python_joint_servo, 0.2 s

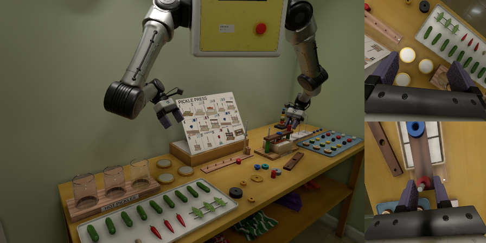R joints 26 37 -20 36 66 -88 33, 407 -502 141, -26 43 -87, 86 51 0, 32. L joints -41 21 1 135 53 -104 76, 93 214 279, -35 -51 -79, -83 55 2, 94. Torso joints 741. Base. Camera -874 232 594, 95 -5 -31, -5 -100 0
right.servo_j([0.446, 0.650, -0.353, 0.633, 1.144, -1.533, 0.581])
right.gripper.move(0.032)
left.servo_j([-0.716, 0.375, 0.021, 2.351, 0.930, -1.816, 1.333])
left.gripper.move(0.094)
torso.move(0.741)
base.move(0.000, 0.000, 0.000)

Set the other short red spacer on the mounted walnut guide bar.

right.servo_j([0.395, 0.689, -0.329, 0.767, 1.164, -1.579, 0.652])
right.gripper.move(0.033)
